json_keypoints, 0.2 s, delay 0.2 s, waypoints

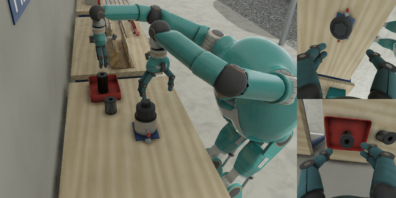R 618 -375 176, 0 -1 -100, -2 100 -1, 69, tips 0 -44 146, 12 43 147, -12 43 147. L 488 39 219, 0 0 -100, -99 -12 0, 100, tips 0 59 145, 12 -57 147, -12 -58 147. Base. Camera 840 885 775, -30 -79 -54, -94 34 2
{"right": {"points": [618.6, -374.4, 295.8, 619.0, -419.8, 176.1, 617.4, -330.7, 175.5], "thumb": [0.0, -43.6, 145.6], "index": [11.5, 42.5, 146.6], "middle": [-11.5, 42.7, 146.6]}, "left": {"points": [487.9, 38.7, 339.4, 428.7, 31.2, 219.3, 547.7, 46.1, 219.5], "thumb": [0.0, 59.2, 145.2], "index": [11.5, -57.5, 146.7], "middle": [-11.5, -58.0, 146.8]}, "base": [0.0, 0.0, 0.000]}

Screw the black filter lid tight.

{"right": {"points": [618.2, -373.4, 295.9, 618.6, -419.3, 176.3, 617.1, -329.4, 175.6], "thumb": [0.0, -44.9, 145.6], "index": [11.5, 42.9, 146.6], "middle": [-11.5, 43.1, 146.6]}, "left": {"points": [444.3, 99.1, 355.5, 384.9, 93.2, 235.4, 504.0, 104.6, 235.5], "thumb": [0.0, 58.7, 145.2], "index": [11.5, -57.4, 146.6], "middle": [-11.5, -58.2, 146.5]}, "base": [-0.8, 0.3, 0.000]}
